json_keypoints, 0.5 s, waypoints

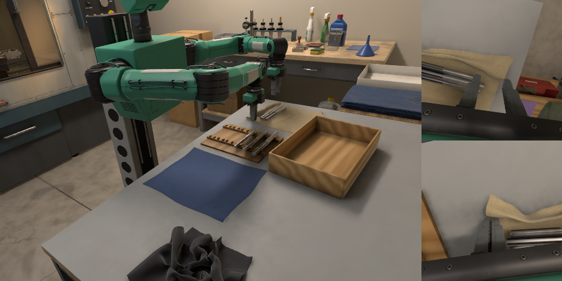R 463 172 14, 0 -1 -100, 11 99 -1, 2. L 497 376 75, 1 0 -100, 11 99 0, 36. Base. Camera 858 -877 514, -45 76 -48, 87 48 -6
{"right": {"points": [462.5, 173.7, 134.0, 461.9, 161.5, 14.2, 464.4, 183.4, 13.9]}, "left": {"points": [495.4, 375.6, 194.7, 499.8, 403.5, 74.7, 493.5, 347.6, 74.7]}, "base": [0.0, 0.0, 0.000]}

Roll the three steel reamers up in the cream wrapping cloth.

{"right": {"points": [428.4, 179.9, 134.2, 427.5, 165.8, 14.3, 430.4, 191.7, 14.1]}, "left": {"points": [495.4, 375.5, 194.5, 499.7, 403.4, 74.5, 493.5, 347.5, 74.5]}, "base": [-0.1, 0.2, 0.000]}
